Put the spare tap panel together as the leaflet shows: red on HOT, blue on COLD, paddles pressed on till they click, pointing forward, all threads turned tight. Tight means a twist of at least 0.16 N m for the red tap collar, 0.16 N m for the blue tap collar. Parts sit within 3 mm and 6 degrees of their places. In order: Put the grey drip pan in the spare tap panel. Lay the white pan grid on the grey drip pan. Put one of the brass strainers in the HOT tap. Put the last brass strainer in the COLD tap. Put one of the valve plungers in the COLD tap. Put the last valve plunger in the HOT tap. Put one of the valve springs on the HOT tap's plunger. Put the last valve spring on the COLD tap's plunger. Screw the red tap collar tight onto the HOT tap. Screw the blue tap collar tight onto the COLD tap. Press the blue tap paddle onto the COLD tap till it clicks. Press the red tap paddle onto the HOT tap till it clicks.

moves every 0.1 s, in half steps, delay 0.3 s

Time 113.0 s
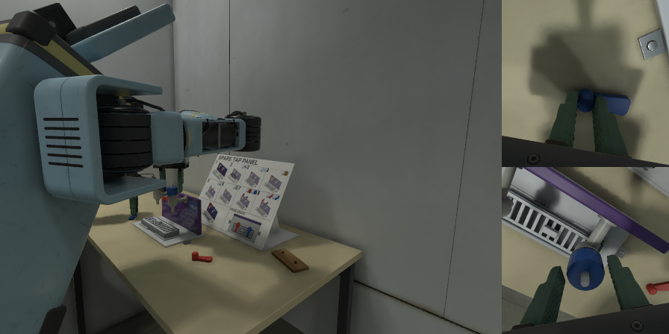C508 R434554476500600500600500503047e494503429 L377590525502600500511500401018e311519487

R500500500500384500500e500500500
R500500500500384500500
R500500500500384500500
R500500500500382500500e500500500
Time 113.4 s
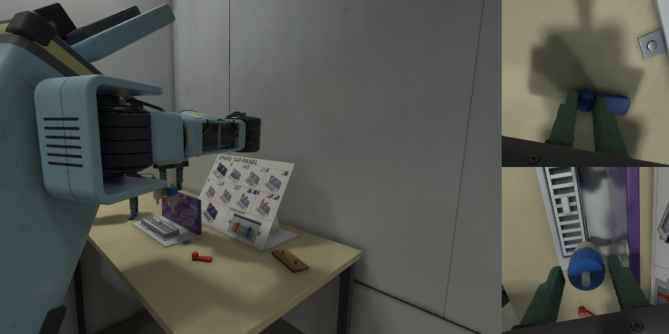C508 R434554476500600500551500586047e494503429 L377590525502600500511500401018e311519487

R502500501500382500500
R502500501501384498500
R500502500501384498500e500498500
R498502499500384500500
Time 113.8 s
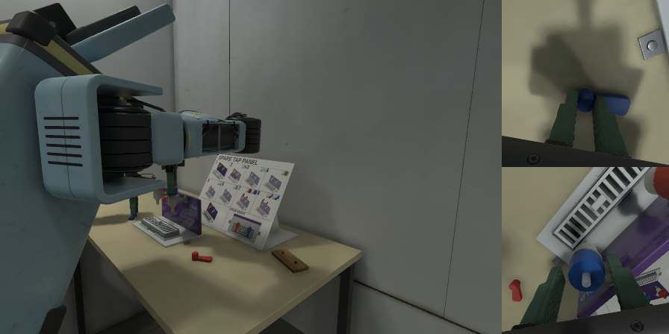C508 R434554476500600500476500597047e494503429 L377590525502600500511500401018e311519487

R500500500500384500500
R502500501500382500500e500498500
R500500500500382500500
R499500502500384500500
